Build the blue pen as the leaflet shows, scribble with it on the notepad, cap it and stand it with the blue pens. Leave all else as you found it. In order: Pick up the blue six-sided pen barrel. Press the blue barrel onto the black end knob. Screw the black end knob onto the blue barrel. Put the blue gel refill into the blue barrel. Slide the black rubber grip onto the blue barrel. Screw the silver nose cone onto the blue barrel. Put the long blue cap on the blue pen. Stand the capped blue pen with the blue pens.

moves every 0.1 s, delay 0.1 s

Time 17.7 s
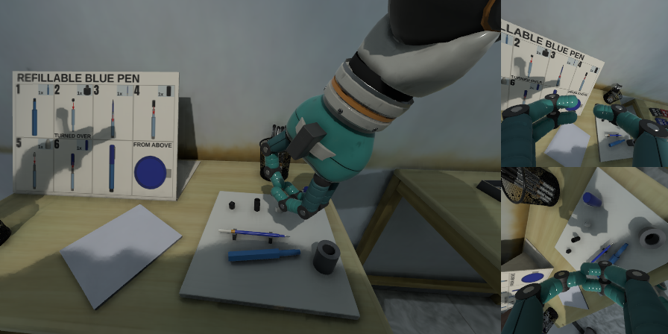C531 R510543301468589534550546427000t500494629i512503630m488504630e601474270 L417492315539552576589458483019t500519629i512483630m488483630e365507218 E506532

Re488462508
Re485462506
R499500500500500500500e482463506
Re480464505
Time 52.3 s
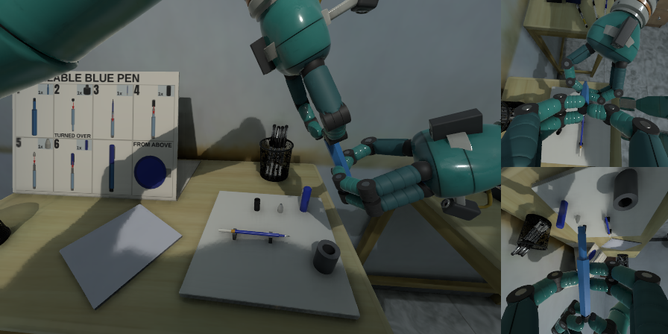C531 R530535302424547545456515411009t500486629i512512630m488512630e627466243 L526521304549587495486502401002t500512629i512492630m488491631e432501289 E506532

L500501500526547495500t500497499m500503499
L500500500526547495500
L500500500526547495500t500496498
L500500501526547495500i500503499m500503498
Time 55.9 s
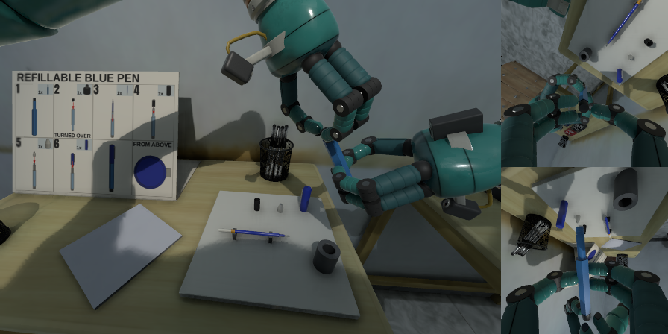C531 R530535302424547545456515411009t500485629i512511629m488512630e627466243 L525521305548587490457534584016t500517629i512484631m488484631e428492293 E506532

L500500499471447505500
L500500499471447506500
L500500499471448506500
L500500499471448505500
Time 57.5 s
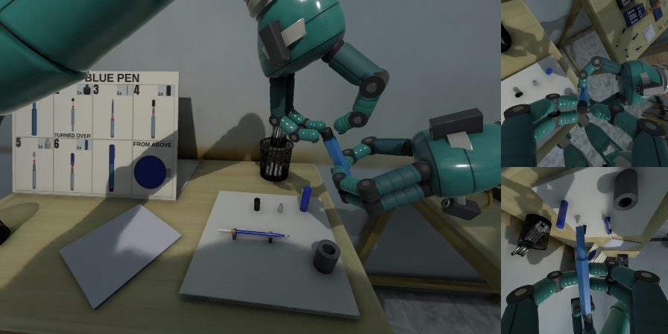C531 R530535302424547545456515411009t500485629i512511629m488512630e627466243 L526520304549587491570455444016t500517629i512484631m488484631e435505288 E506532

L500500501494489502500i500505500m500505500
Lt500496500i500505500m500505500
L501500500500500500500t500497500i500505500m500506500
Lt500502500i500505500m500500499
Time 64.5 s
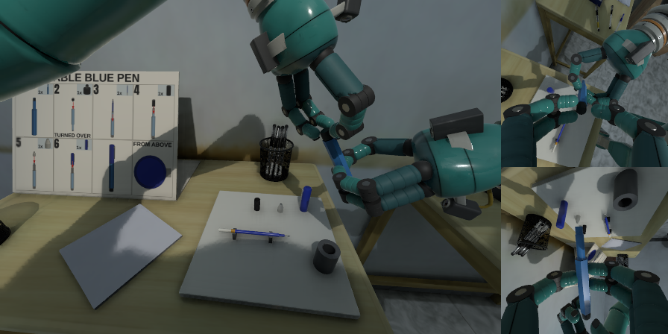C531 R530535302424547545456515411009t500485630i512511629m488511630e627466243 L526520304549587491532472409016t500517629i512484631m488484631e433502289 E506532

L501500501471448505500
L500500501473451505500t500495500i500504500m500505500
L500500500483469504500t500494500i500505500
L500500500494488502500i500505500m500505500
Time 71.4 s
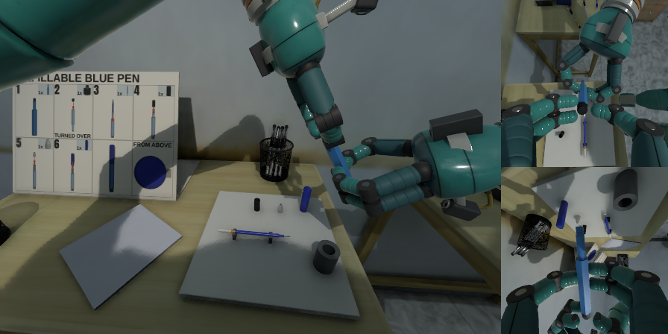C531 R530536302424547545456515411009t500485630i512511630m488512631e627466243 L525521304549587491494493400016t500517630i512484630m488484631e431500290 E506532

L501499500471448506500
L501499501471448506500
L501500501471448506500
L501500501473451505500t500496500i500504500m500504500
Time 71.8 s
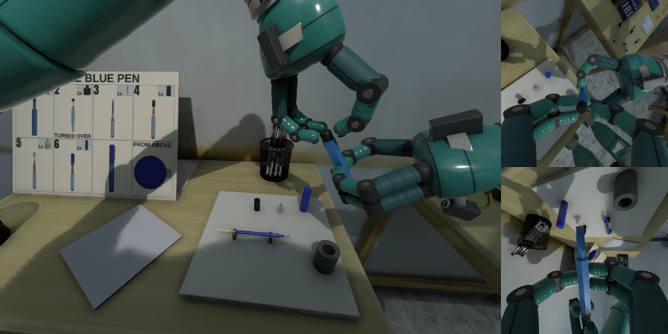C531 R530536302424547545456515411009t500486629i512511630m488512631e627466243 L526521304549587491564457436016t500517630i512484630m488484631e434504288 E506532

L500500500483469503500t500495500i500505500m500505500
L500500500t500495500i500505500m500505500
Lt500496500i500505500m500505500
Lt500497500i500505500m500505500
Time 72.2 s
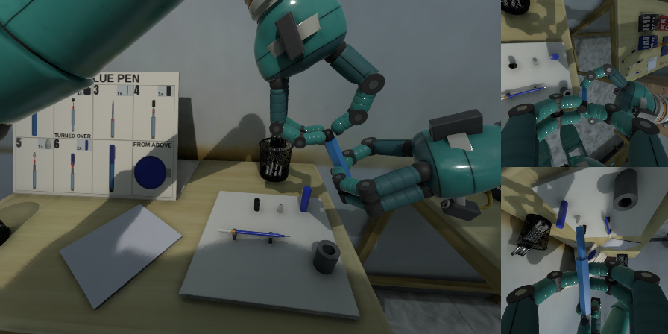C531 R530535302424547545456515411009t500486629i512511630m488512631e627466243 L526521304549587491583451473007t500512630i512488631m488488631e436507287 E506532

Lt500502500i500502500m500502500
Lt500500498i500501499m500501499
Lt500497497i500501498m500502498
hold
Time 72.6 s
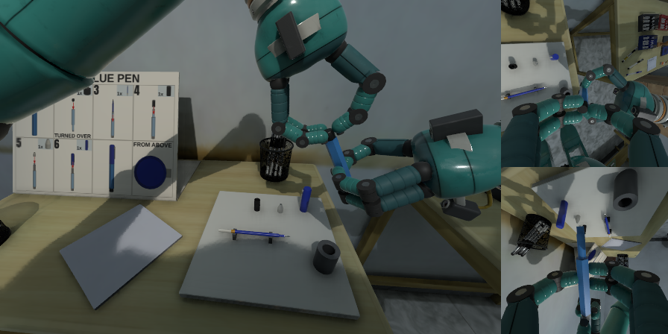C531 R530535302424547545456515411009t500486629i512511630m488512631e627466243 L526521304549587491583451473005t500513629i512490631m488490631e436506287 E506532

Lt500496498i500502499
Lm500502499
Lt500498499
hold
L500500500502503500500
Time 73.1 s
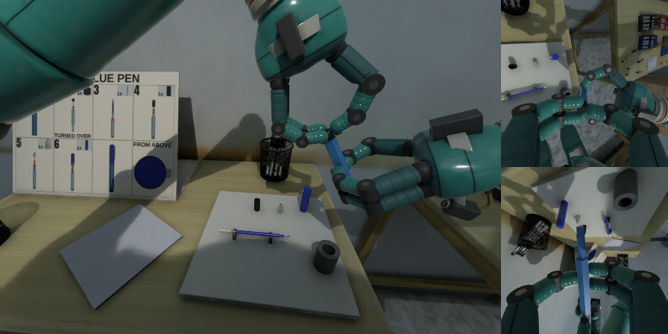C531 R530535302424547545456515411009t500486629i512511630m488512631e627466243 L526521304549587491583451473003t500511629i512491630m488490630e436506287 E506532

L500500499512521498500t500497499
L499500499523541496500m500503499
Rm500493496 L499500499528550495500i500502499
L499500499528552494500i500503499
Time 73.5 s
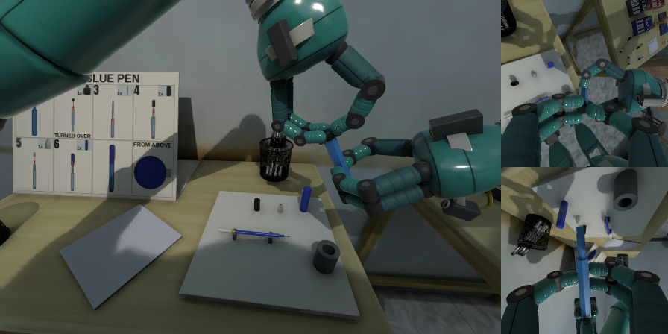C531 R530535302424547545456515411009t500486629i512511630m488512631e627466243 L526521304548587491568456441003t500511629i512491630m488490630e435505288 E506532

L499500499528552494500t500496498m500504498
L498501500529552495500
L499501500530552495500i500504499
L499501500529552494500t500496498m500504498
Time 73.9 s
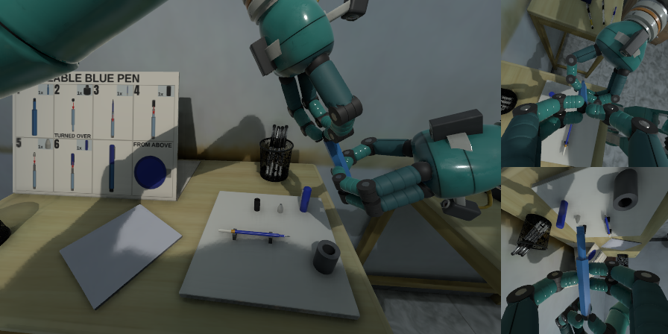C531 R530535302424547545456515411009t500486629i512511630m488512630e627466243 L525521303549587491500490401002t500510629i512491630m488491630e432501289 E506532

L499500500528552494500
L498500501529552495500m500505498
L499500501529552495500
L499501501529552495500
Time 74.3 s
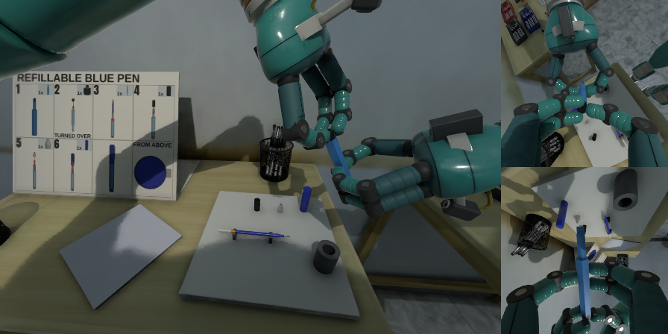C531 R530535302424547545456515411009t500486629i512511630m488512630e627466243 L525521304549587491433531433002t500510629i512492630m488491630e429498291 E506532

L500501501529552494500
L500500501529553494500
L500500501529553495500
L500500502529552495500
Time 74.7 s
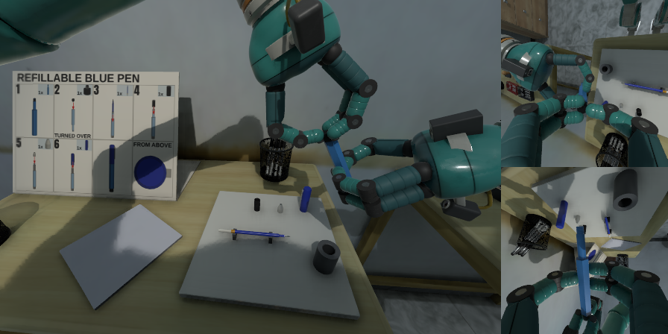C531 R530536302424547545456515411009t500486629i512512630m488512630e627466243 L525522304549587491415550516001t500510629i512492631m488492630e428495292 E506532

Rt500507497i500492495 L500500502529552495500t500497498i500503498m500502499
L501499501529552494500
L501499500529553494500
L501499500529552495500
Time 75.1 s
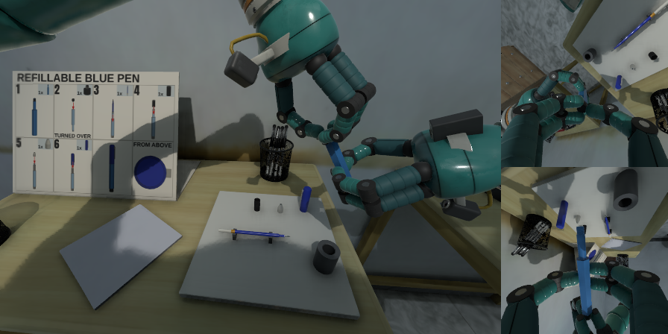C531 R530535302424547545456515411009t500486628i512512630m488512631e627466243 L525521305549587490460532586001t500510629i512490631m488494630e427492293 E506532

L501499500530552495500
L501499500529553494500
L501500500529553494500
L501500500527548495500t500497498
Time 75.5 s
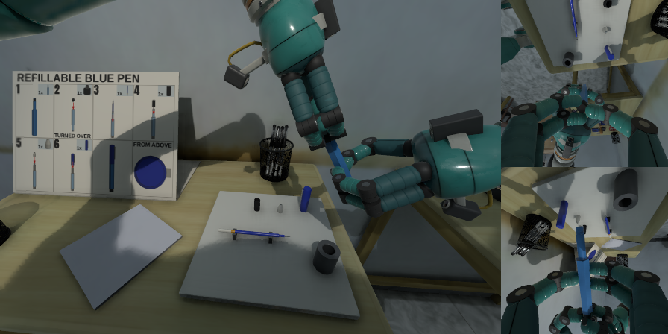C531 R530536302424547545456515411009t500486628i512512630m488512631e627466243 L526521305548587490536490593001t500510629i512489632m488496628e427490293 E506532

L501500499517530497500i500507497
Li500508496
L500501500501502499500t500497499
Rt500506498i500491494m500492494 Lt500496499m500498502
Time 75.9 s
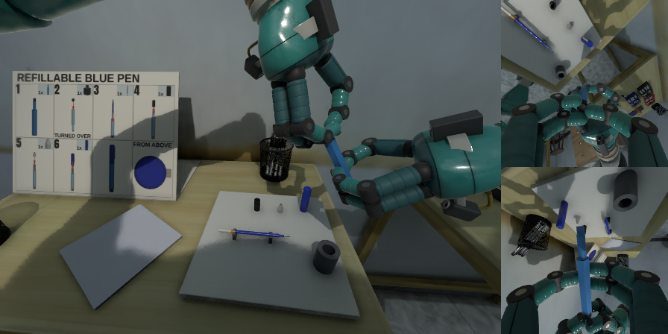C531 R530536302424547545456515411009t500486628i512512630m488512631e627466243 L526521304548587491571467562000t500510628i512489632m488496627e427489294 E506532

L500500500500500500500t500496498
Lt500497499i500506497
Lt500499499i500502499m500499500
L500501500t500501500i500499500
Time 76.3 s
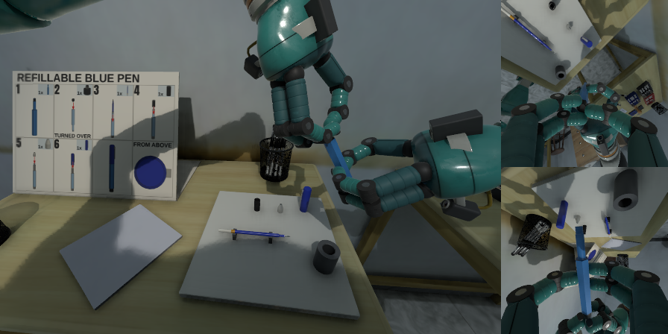C531 R530536302424547545456515411009t500486629i512511629m488512630e627466243 L526521304549587491571467562000t500509629i512489632m488496628e427489294 E506532

Lt500503500i500498500m500498500
Lt500504500i500496500m500496501
Lt500505501i500496500m500494501
Rt500508496i500493497m500493497 Lt500506500i500494499m500487502
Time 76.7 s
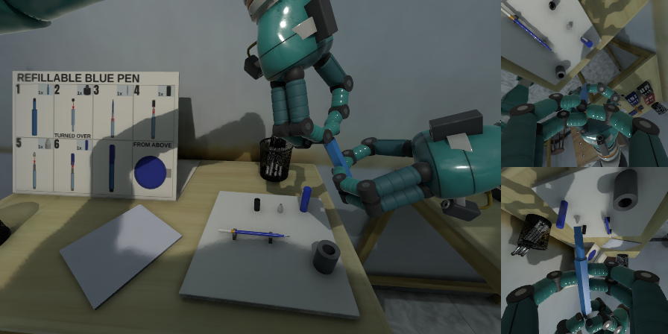C531 R530536302424547545456515411009t500485630i512510628m488511629e627466243 L526521304549587490571467562003t500512629i512487632m488496627e427489294 E506532

Lt500505500m500486503
Li500498499m500491503
Lt500501501i500501500m500497502
L500499500i500502500
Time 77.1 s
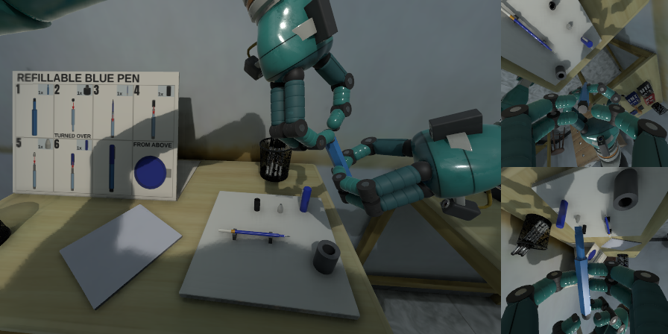C531 R530535302424547545456515411009t500485630i512511629m488511630e627466243 L526521304549587490571467562018t500518629i512481631m488483630e427489294 E506532

L497495501
L493490501
L484490501500497503500e488488501
R500500500499501501500 L478493501499493505500
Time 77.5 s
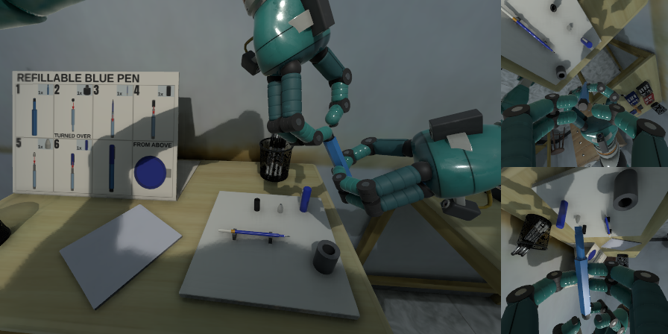C531 R530535302424547545456515411009t500485630i512510629m488511630e627466243 L524519305549587491571467562018t500518630i512483631m488483631e426488294 E506532

R500500500496504504500 L479499501498492505500
R501500501491508508500 L484506500498493505500
R501500501486512512500 L487508499499494505500
R501500501483515516500 L487508499499494505500
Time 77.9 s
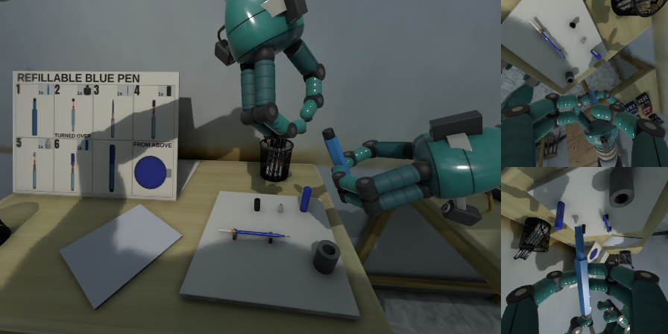C531 R530535302424546547450506413009t500485630i512510629m488511630e628468242 L516518305543590494567473569017t500518630i512483631m488483631e420485293 E506532

R501501501481515517500 L487509499499494505500
R501501501481515518500 L488509499499493504500
R500500502481515519500 L488509500500493504500
R500501502481514519500 L489510500500493505500
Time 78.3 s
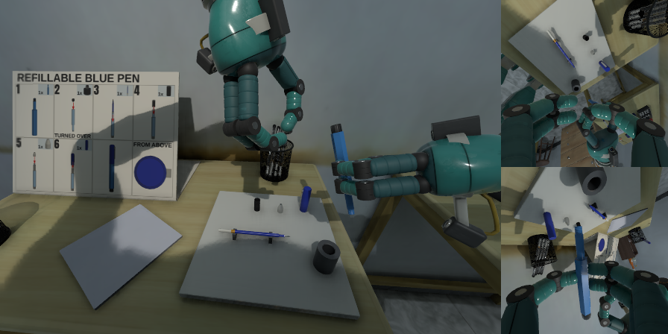C531 R530535303425541552436470430009t500485630i512510629m488511630e630475237 L510522305538593496561478576017t500518630i512483631m488483631e417485293 E506532

R501501502481514519500 L490511499500493505500
R501501501481514519500 L491512499500493505500
R500500501482513520500 L490512499499493505500
R500500501482512520500 L490512499499492504500
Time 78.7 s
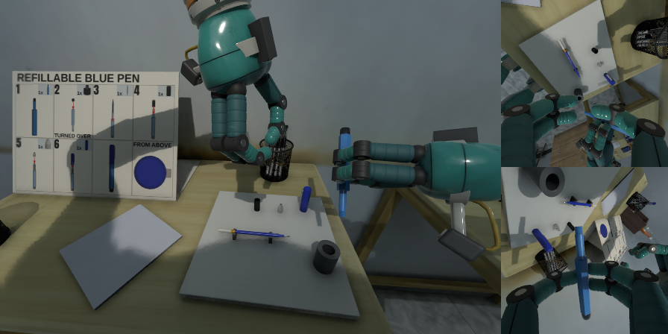C531 R531535304426535557437435458009t500485630i512510629m488511630e631484232 L506527305531595500554482582017t500518630i512483631m488483631e415485292 E506532

R501501501481512521500t500509495m500494498 L492513499500492504500
R501500502482512521500 L495513498501493504500
R501501502482511521500 L497514498501493505500
R501501502482511521500 L497515498500493505500
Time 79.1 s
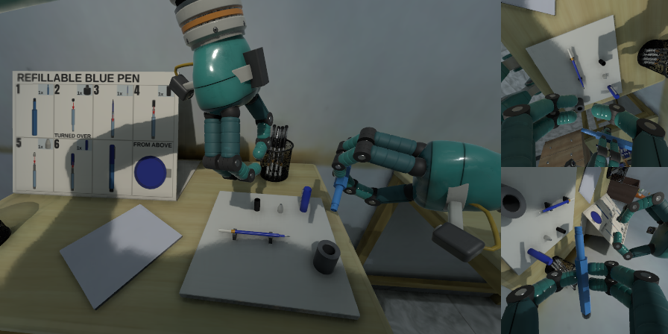C531 R531535304426528562457410489009t500485630i512511629m488511630e630494225 L502533304525597503545485588017t500518630i512483631m488483631e414487291 E506532

R500501502482511522500 L497515499500493504500
R500500501482510522500 L498516498501493504500
R500500501483509522500 L499515498501493504500
R501501502483509523500 L499515498500493504500
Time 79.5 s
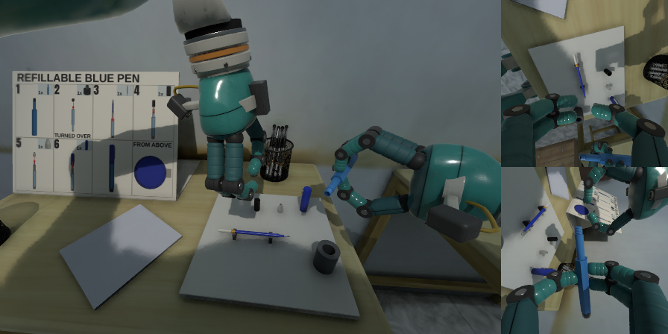C531 R531535305428522566488403520009t500485630i512511629m488511630e628504219 L501539304518598506537487592017t500518630i512483631m488483631e416489291 E506532

R500501502482509524500 L500516499501493503500
R500500501482508524500 L502516498501493503500
R500500501483507523500 L502515498501494503500
R501501502484507523500 L502515498501494503500
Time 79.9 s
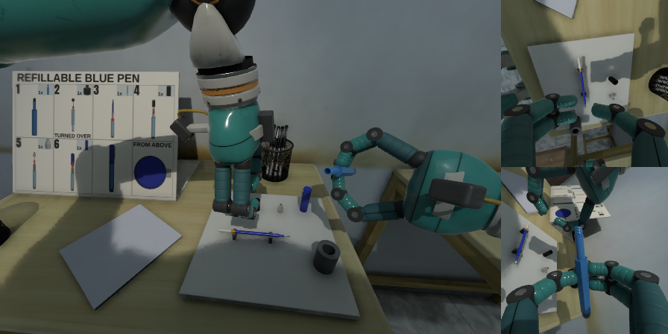C531 R531535306430515570526414544009t500485630i512511629m488511630e624513213 L501546303512599509527488595017t500518630i512483631m488483631e419492291 E506532

R500501502484507524500 L502515498501494503500
R500501501483506525500 L501514498501494503500
R500501501483506525500 L501512499501495503500
R501500502484505525500i500494497m500494496 L501510499501496502500
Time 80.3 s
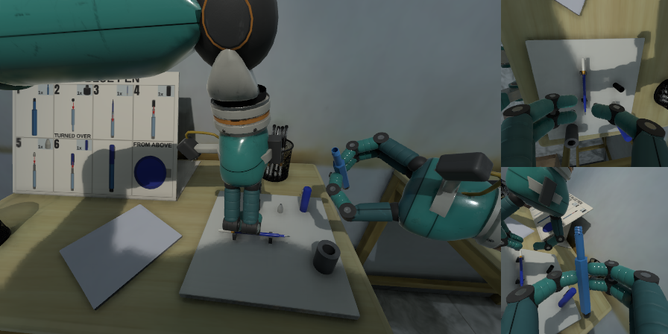C531 R532535307433508574557442558009t500485630i512511629m488511630e619521207 L501552302507599511519488597017t500518630i512483631m488483631e423495290 E506532

R500500502484505525500 L501509499501496502500
R500500502485504524500 L501509498501497502500
R500501501488503520500 L501508499501497501500
R501501501491502516500 L501507500501497501500
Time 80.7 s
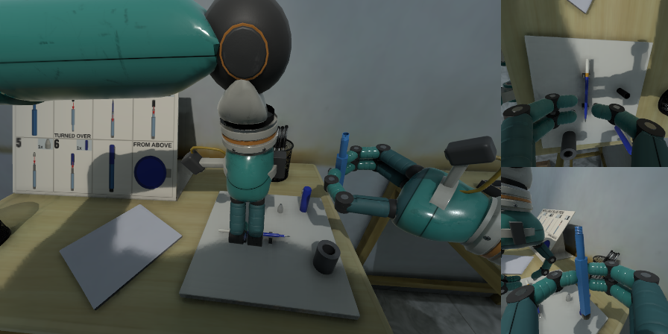C531 R532535308436502577576482563009t500485630i512511629m488511630e614527203 L502557302503599513514487598017t500518630i512483631m488483631e425498290 E506532

R500500500495501509500 L501505499
hold
L500500500
hold
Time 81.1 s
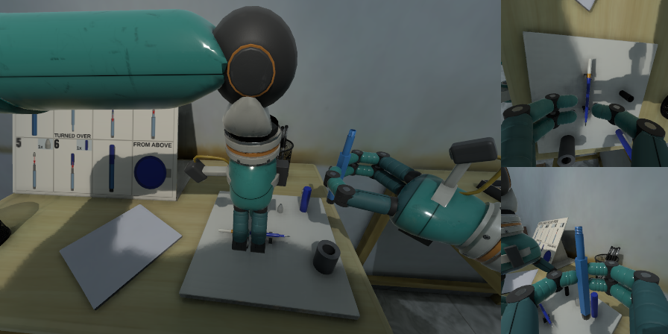C531 R532535308438499578578499562009t500485630i512511629m488511630e612529202 L502559301502599514512486598017t500518630i512483631m488483631e426499290 E506532

L500501501
L500507506
L500514509500501500500
L500519507
L500520503
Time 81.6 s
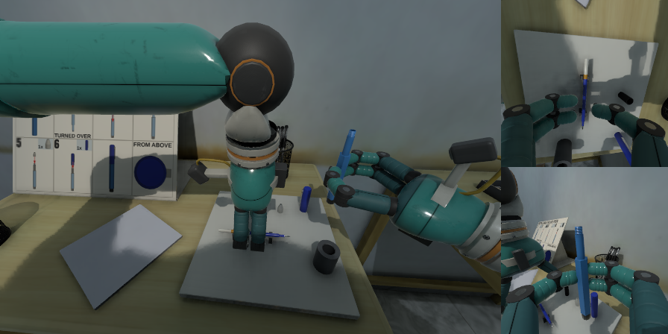C531 R532535308438499578578499562009t500485630i512511629m488511630e612529202 L502562304502599514512486598017t500518630i512483631m488483631e427500289 E506532

L500516500
L500510500
hold
Rt500509494m500494498
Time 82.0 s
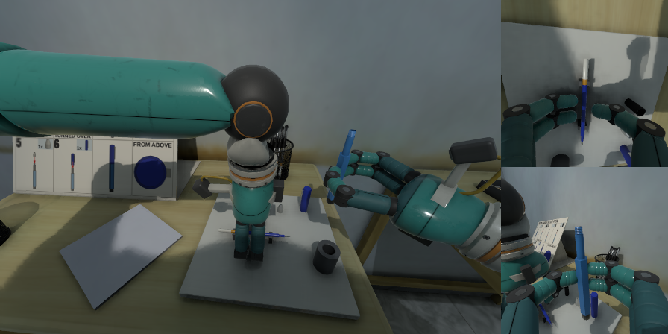C531 R532535308438499578578499562009t500485630i512511629m488511630e612529202 L502568304502599514513486598017t500518630i512483631m488483631e427503288 E506532

L500500500t500496500i500505500m500504500
Lt500495500m500505500
Li500506500m500505500
Lt500496500i500506500m500505500
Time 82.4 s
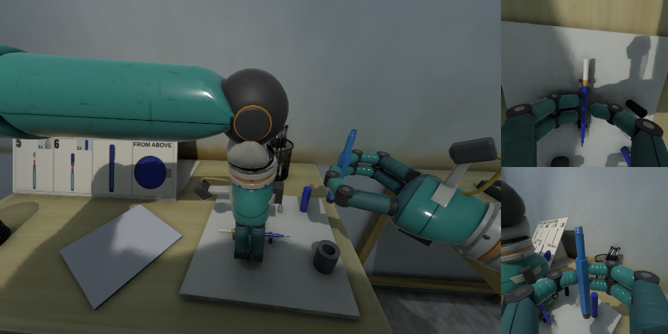C531 R532535308438499578578499562009t500485629i512511629m488512630e612529202 L502569304502599514513486598012t500515630i512486631m488485631e427503288 E506532

Lt500497500i500506500m500505500
Lt500497500i500501500m500505500
Lt500496500i500500499m500505500
Lt500500499i500503498m500501499
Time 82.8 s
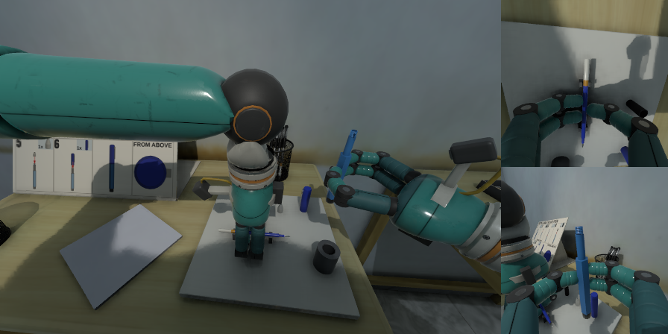C531 R532535308438499578578499562009t500486629i512511629m488512631e612529202 L502569304502599514513486598003t500511630i512490632m488491631e427503288 E506532

Lt500498498i500505498m500502498
Lt500498497
Lt500497498i500505498m500503498
L500496501
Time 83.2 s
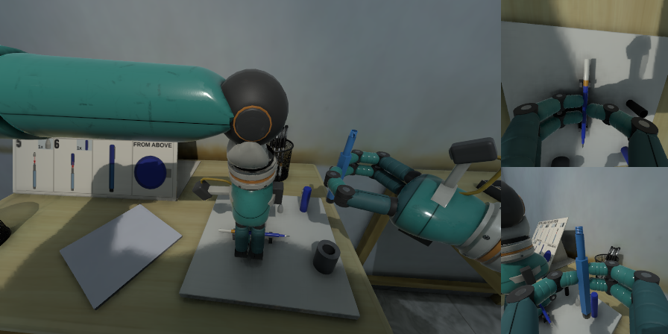C531 R532535308438499578578499562009t500486629i512511629m488512631e612529202 L502569304502599514513486598002t500511629i512491631m488491631e427503288 E506532

L500492500
L500489500
L500488499
L500491500
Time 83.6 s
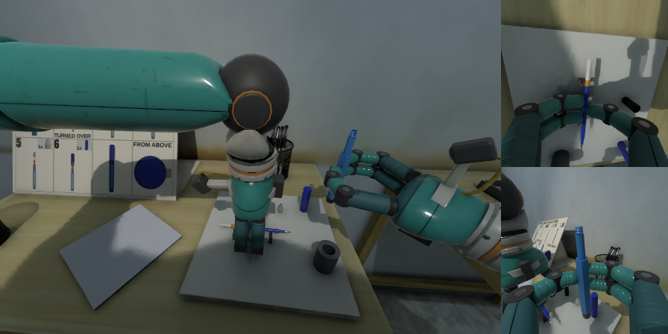C531 R532535308438499578578499562009t500486629i512511629m488512631e612529202 L502565304502599514513486598002t500511629i512492631m488491630e427501289 E506532

hold
hold
Rt500508496m500493496
L500498500
R497500501 L500488500
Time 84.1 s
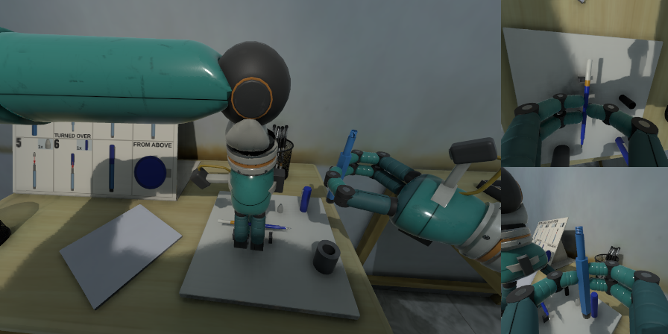C531 R532535308438499578578499562009t500486629i512511629m488512630e612529202 L502564304502599514513486598002t500511629i512492631m488491630e426500289 E506532

R494500501 L499475501501499499500
R493500501 L495462502506495491500
R493500500 L492453503511490482500
R492500500499500500500 L490450504513488476500
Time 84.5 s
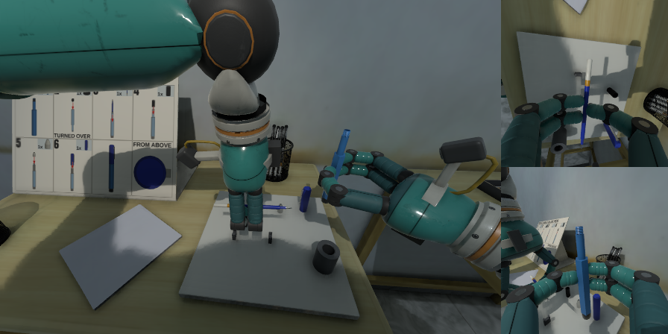C531 R530535309438499578578499562009t500485629i512511629m488511630e610530202 L501551305510597520506479598002t500511629i512492631m488491630e422496290 E506532

R492500500 L490449504513488474500
R493500501 L492450504512488474500
R494500501 L496452504511488473500
R493500501 L501456504509490472500e471511478
